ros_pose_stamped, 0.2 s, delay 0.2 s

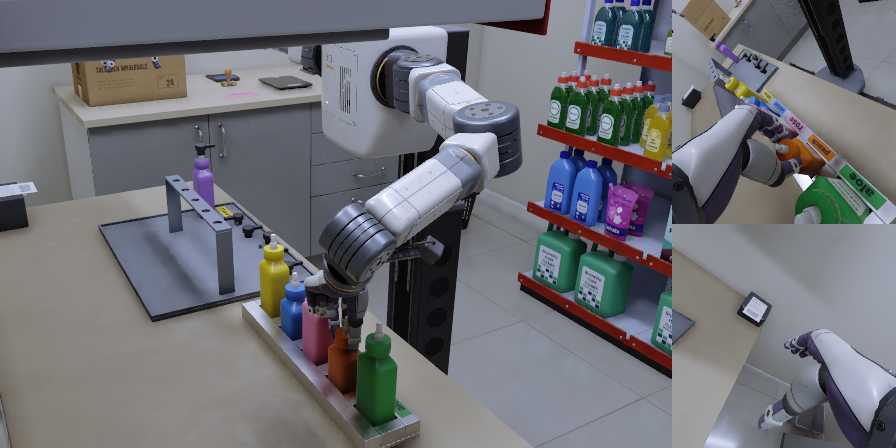R 494 -435 324, 0 0 -100, 100 0 0, 96, tips 15 -12 123, 21 106 124, 4 106 125, -13 107 122, -28 104 102. L 407 591 107, 1 0 -100, 22 97 0, 22, tips 23 -28 124, 23 -67 126, 6 -64 125, -10 -43 55, -22 -42 51. Base. Camera 792 1346 640, -40 -83 -39, -90 43 1
right_pose: {position: {x: 0.4936, y: -0.4348, z: 0.3240}, orientation: {x: -0.707, y: -0.707, z: 0.000, w: 0.001}}
right_gripper: {position: 0.0960}
right_thumb: {thumb_x: 0.0150, thumb_y: -0.0120, thumb_z: 0.1231}
right_index: {index_x: 0.0211, index_y: 0.1056, index_z: 0.1242}
right_middle: {middle_x: 0.0040, middle_y: 0.1063, middle_z: 0.1253}
right_ring: {ring_x: -0.0125, ring_y: 0.1067, ring_z: 0.1216}
right_little: {little_x: -0.0281, little_y: 0.1044, little_z: 0.1022}
left_pose: {position: {x: 0.4073, y: 0.5914, z: 0.1066}, orientation: {x: 0.112, y: 0.994, z: 0.001, w: 0.004}}
left_gripper: {position: 0.0220}
left_thumb: {thumb_x: 0.0228, thumb_y: -0.0280, thumb_z: 0.1240}
left_index: {index_x: 0.0227, index_y: -0.0665, index_z: 0.1256}
left_middle: {middle_x: 0.0057, middle_y: -0.0636, middle_z: 0.1247}
left_ring: {ring_x: -0.0100, ring_y: -0.0434, ring_z: 0.0555}
left_little: {little_x: -0.0221, little_y: -0.0417, little_z: 0.0506}
base: {forward: 0.0000, left: 0.0000, turn_left: 0.000}

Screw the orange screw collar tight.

right_pose: {position: {x: 0.4917, y: -0.4342, z: 0.3248}, orientation: {x: -0.707, y: -0.707, z: 0.000, w: 0.000}}
right_thumb: {thumb_x: 0.0149, thumb_y: -0.0120, thumb_z: 0.1231}
left_pose: {position: {x: 0.4050, y: 0.5925, z: 0.1067}, orientation: {x: 0.069, y: 0.998, z: 0.000, w: 0.004}}
left_gripper: {position: 0.0075}
left_thumb: {thumb_x: 0.0131, thumb_y: -0.0581, thumb_z: 0.1120}
left_index: {index_x: 0.0220, index_y: -0.0492, index_z: 0.1201}
left_middle: {middle_x: 0.0057, middle_y: -0.0521, middle_z: 0.1195}
left_ring: {ring_x: -0.0101, ring_y: -0.0436, ring_z: 0.0554}
left_little: {little_x: -0.0218, little_y: -0.0417, little_z: 0.0505}
base: {forward: 0.0001, left: 0.0001, turn_left: 0.000}
